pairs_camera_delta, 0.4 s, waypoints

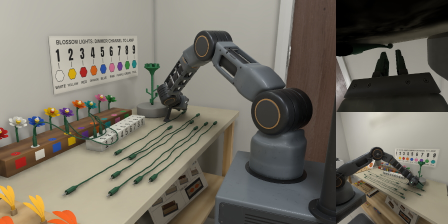R 66 -24 1380, 38 26 89, -90 -11 42, 20. Base. Camera 366, 0 -97 -25

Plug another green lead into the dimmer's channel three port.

position x=+3 y=+16 z=+11 rotation rx=+0.1 ry=+0.0 rz=+0.0
